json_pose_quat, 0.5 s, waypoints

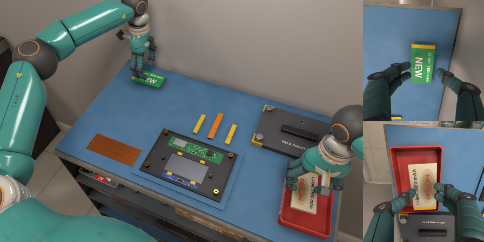R 435 -299 74, -1 1 -100, -8 100 1, 37, tips 0 -24 146, 12 29 147, -12 29 147. L 663 257 64, 0 -1 -100, 100 0 0, 52, tips 0 35 145, 12 -33 146, -12 -33 147. Base. Camera 64 -163 700, 55 27 -79, 41 -91 -4
{"right": {"position": [0.435, -0.299, 0.074], "rotation": [0.005, 0.041, -0.999, -0.007], "gripper": 0.037, "thumb": [0.000, -0.024, 0.146], "index": [0.012, 0.029, 0.147], "middle": [-0.012, 0.029, 0.147]}, "left": {"position": [0.663, 0.257, 0.064], "rotation": [0.001, 0.708, 0.707, -0.003], "gripper": 0.052, "thumb": [0.000, 0.035, 0.145], "index": [0.012, -0.033, 0.146], "middle": [-0.012, -0.033, 0.147]}, "base": [0.000, 0.000, 0.000]}

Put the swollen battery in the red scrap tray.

{"right": {"position": [0.436, -0.307, 0.073], "rotation": [0.006, 0.020, -1.000, -0.003], "gripper": 0.022, "thumb": [0.000, -0.015, 0.143], "index": [0.012, 0.022, 0.145], "middle": [-0.012, 0.021, 0.145]}, "left": {"index": [0.012, -0.034, 0.147], "middle": [-0.012, -0.034, 0.147]}}
